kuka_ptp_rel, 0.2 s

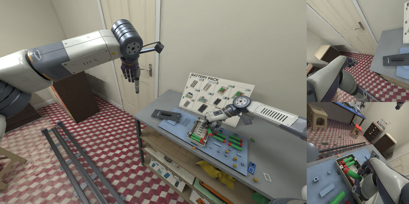R joints 48 85 -57 92 124 -65 -71, 457 -433 67, -1 6 -100, 40 91 5, 6, tips 17 32 107, 18 60 108, 7 45 62, -10 42 56, -22 42 51. L joints 111 11 -83 82 -106 91 -110, 589 -40 341, 0 0 -100, -100 0 0, 96, tips 15 12 123, 21 -106 124, 4 -106 125, -13 -107 122, -28 -104 102. Torso joints 683. Base. Camera 135 -20 561, 79 -18 -58, -23 -97 0

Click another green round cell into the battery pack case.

R: PTP_REL {A1 2.07, A2 -6.28, A3 1.27, A4 -5.76, A5 0.00, A6 -11.52, A7 -9.37}
R: GRIP(0.0)
